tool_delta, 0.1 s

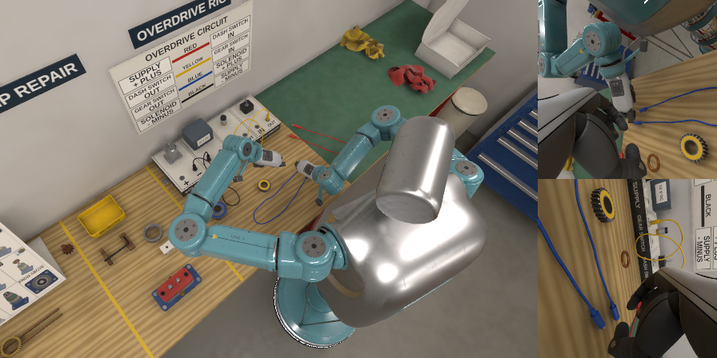R 243 1091 637, 32 82 47, -83 0 57, 12, tips 17 28 106, 17 66 108, 6 43 74. L 69 967 575, -4 94 33, -100 -2 -5, 13, tips 17 -27 106, 17 -67 108, 7 -44 74. Base. Camera 1141, 7 88 48, 100 -8 0

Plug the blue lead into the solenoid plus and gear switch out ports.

R500500504500500500501t500500500i500500500m500500500 L500500500500500500501t501500500i501500499m500500500 B500500500
